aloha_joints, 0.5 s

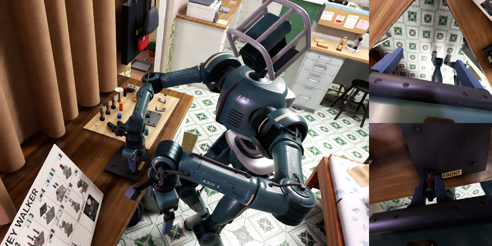R joints 70 21 -84 87 71 -88 105, 474 -58 73, 1 0 -100, -64 -77 0, 18. L joints 106 53 -95 89 99 -99 36, 496 310 292, 0 0 -100, 0 -100 0, 110. Torso joints 373. Base. Camera 672 685 930, -37 -69 -62, -92 37 15
[1.852, 0.932, -1.652, 1.548, 1.736, -1.719, 0.622, 1.00, 1.227, 0.365, -1.470, 1.514, 1.245, -1.528, 1.838, 0.17, 0.373, 0.000, 0.000, 0.000]

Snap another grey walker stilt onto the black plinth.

[1.851, 0.933, -1.652, 1.549, 1.735, -1.718, 0.623, 1.00, 1.230, 0.366, -1.467, 1.515, 1.250, -1.533, 1.836, 0.30, 0.373, 0.000, 0.000, 0.000]
